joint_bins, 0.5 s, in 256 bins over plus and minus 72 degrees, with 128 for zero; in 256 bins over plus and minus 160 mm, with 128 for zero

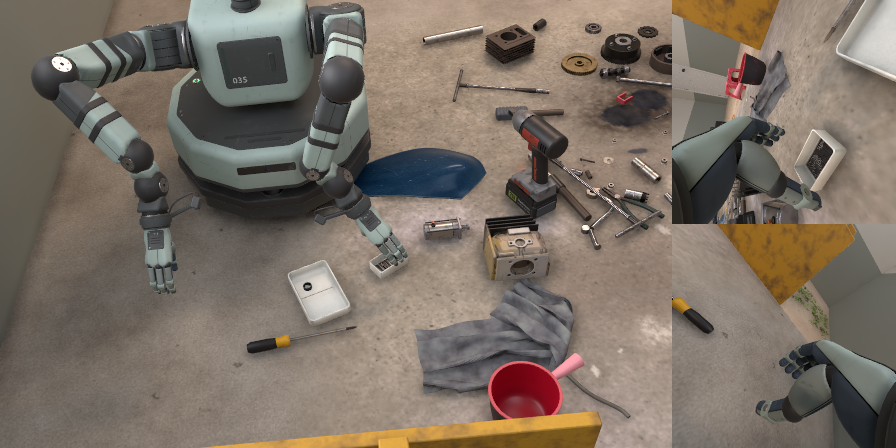R joints 117 36 40 111 36 28 -25, 543 -203 174, 6 0 -100, 100 0 6, 53, tips 13 6 104, 17 72 105, 3 72 105, -11 72 102. L joints 107 -1 21 112 59 20 41, 425 257 69, -18 29 -94, -86 -51 0, 81, tips 13 10 103, 18 -87 105, 3 -89 105, -10 -90 102. Torso joints 15. Camera 1550 200 1323, -70 -3 -72, 5 99 -9

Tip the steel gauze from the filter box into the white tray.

128 128 128 128 128 128 128 167 128 128 128 128 128 128 128 128 128 128 128 128 121 126 127 120 127 127 129 211 128 125 128 128 132 128 128 135 128 128 135 128 128
